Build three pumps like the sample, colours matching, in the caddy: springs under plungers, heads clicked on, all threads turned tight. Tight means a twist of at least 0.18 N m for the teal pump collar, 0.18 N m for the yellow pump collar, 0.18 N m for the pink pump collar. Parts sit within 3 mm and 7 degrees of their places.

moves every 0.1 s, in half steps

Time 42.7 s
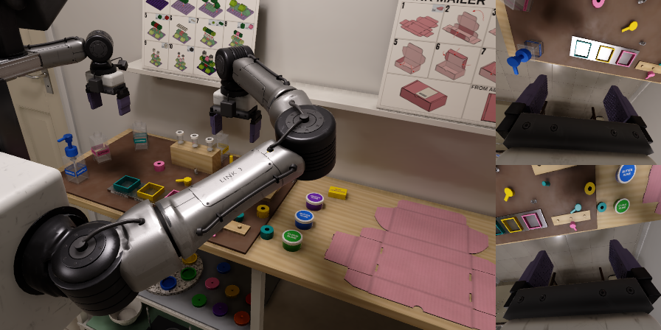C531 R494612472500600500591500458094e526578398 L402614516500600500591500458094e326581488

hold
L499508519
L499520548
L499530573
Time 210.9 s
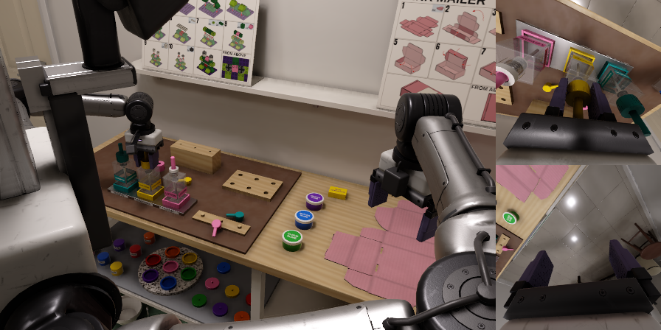C531 R566605380500600500550500413094e550573301 L427653503500600500405500531035e348596484

L500500500500566500500
L498498501500560500500
L498498501500544500500
L498500501500522500500
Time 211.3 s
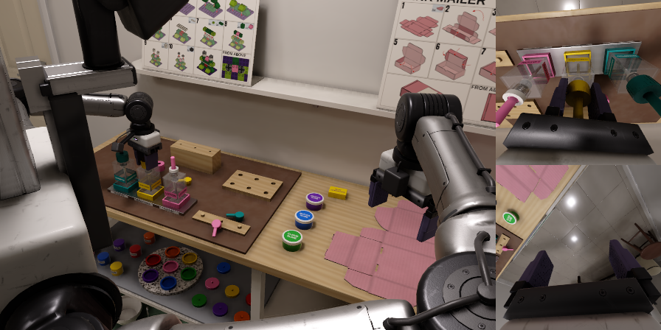C531 R566605380500600500550500413094e550573301 L427653503500600500425500567035e348595484

L500500500
hold
hold
L500500500500516500500
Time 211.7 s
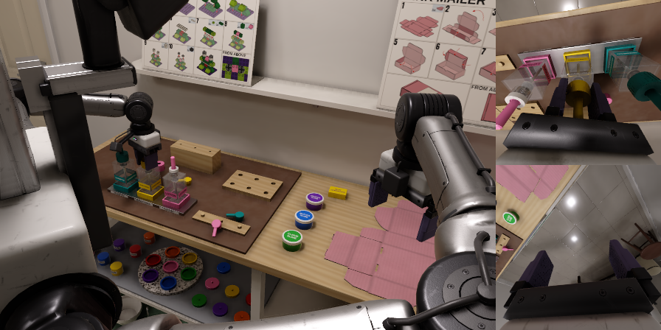C531 R566605380500600500550500413094e550573301 L427653503500600500428500569035e348595484

L500500500500534500500
L498500501500542500500
L498500501500538500512
L500498500500524500500
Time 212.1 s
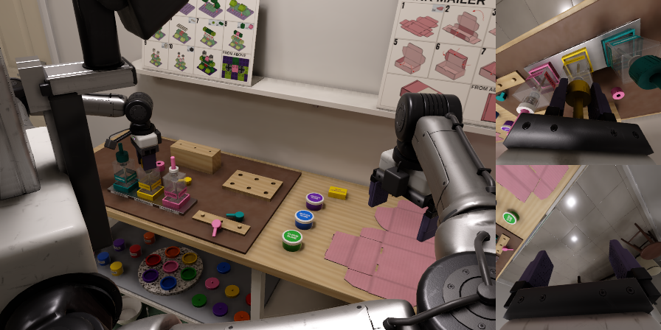C531 R566605380500600500550500413094e550573301 L427653503500600500449501586035e348595484

L500498500
hold
hold
hold
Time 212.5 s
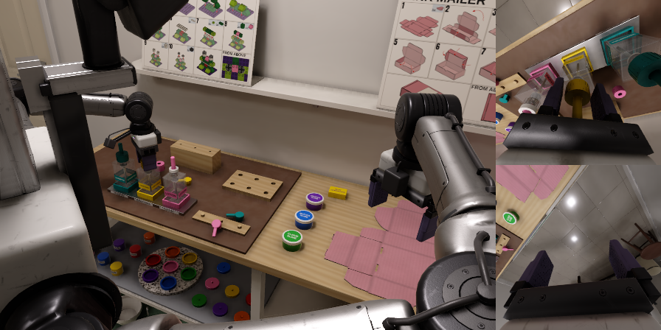C531 R566605380500600500550500413094e550573301 L427653503500600500451500587047e348595484

L500500500500496500500
Re502500499 L500500500500472500500e500508500
L500500500500442500500
L501500502500412500500
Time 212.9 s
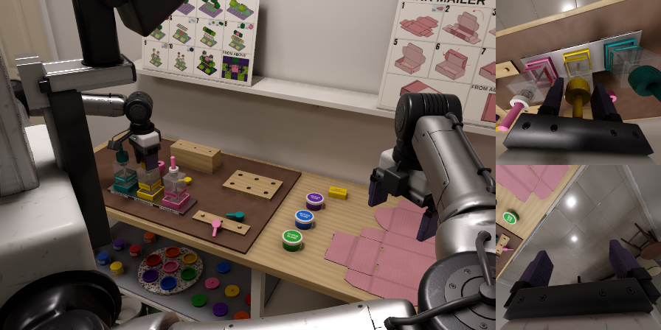C531 R566605380500600500550500413094e550572301 L427653503500600500429500570047e348596484

L498502501501394502500
L500500500500384500500
L502500499500380500500
L500500500500380500500
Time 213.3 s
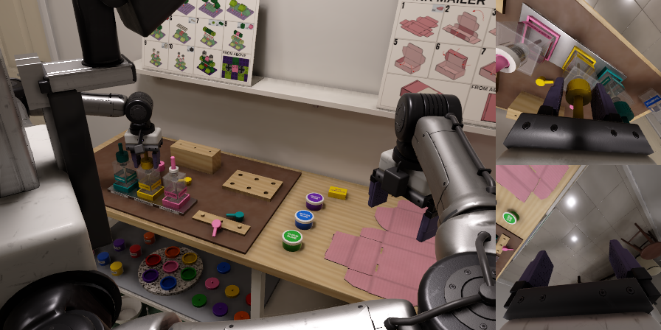C531 R566605380500600500550500413094e550573301 L427653503500600500400500494047e348595484

L500500500500382500500e499506503
L500500500500400500500
L500498500500422500492
L500498500500454500500
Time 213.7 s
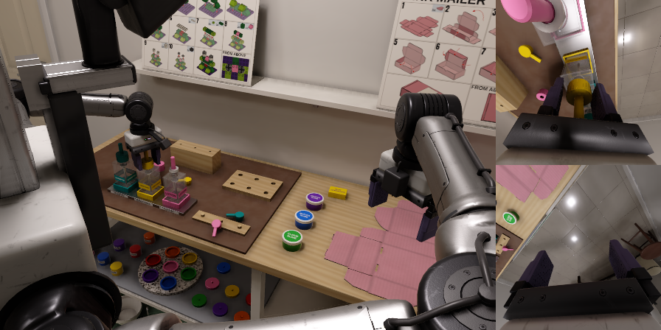C531 R566605380500600500550500413094e550573301 L427652503500600500424500435047e348596484

L500500500
hold
hold
L500500500500500500492
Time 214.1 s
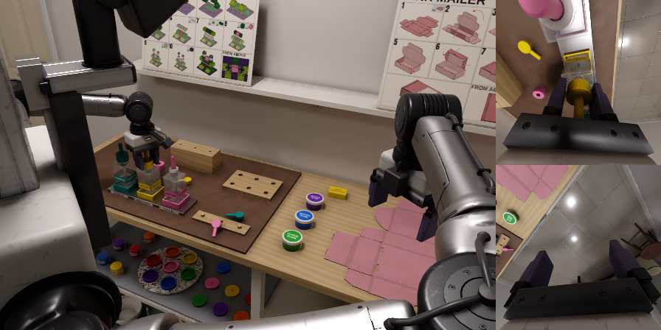C531 R566605380500600500550500413094e550573301 L427653503500600500426500432036e348596484

hold
hold
L500500500500500500492
hold
hold
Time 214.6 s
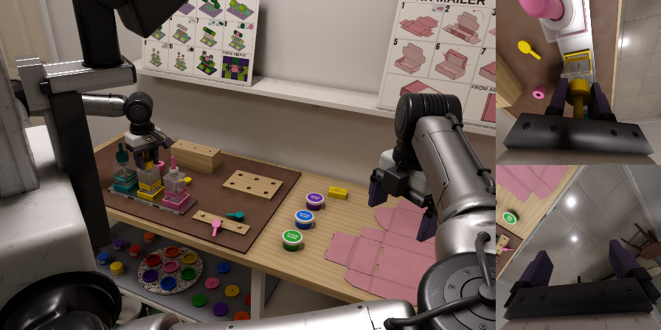C531 R566605380500600500550500413094e550573301 L427653503500600500427500432035e348596484

L500500500500528500490
L500500500500558500500
L500500500500586500500
L500500500500600500500
